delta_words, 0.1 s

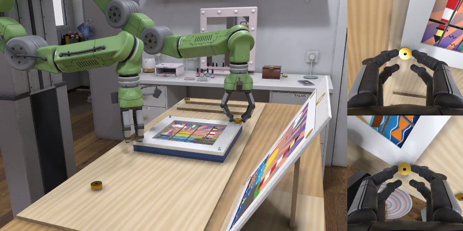R -129 341 939, 0 100 0, 25 0 -97, 23, tips 18 -20 147, 18 19 147, -18 17 146, -18 -15 147. L 205 340 1097, 0 100 0, -99 0 17, 25, tips 18 20 147, 18 -21 147, -18 -20 147, -18 21 147. Base. Camera 400, -1 29 96, 100 3 0

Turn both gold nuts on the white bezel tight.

R right 0 tipaway 0 close 17t500516494i500480491m500484493r500516492 L left 2 down 1 ccw 5 close 16t500496500i500503500m500505500r500495500 B500500500
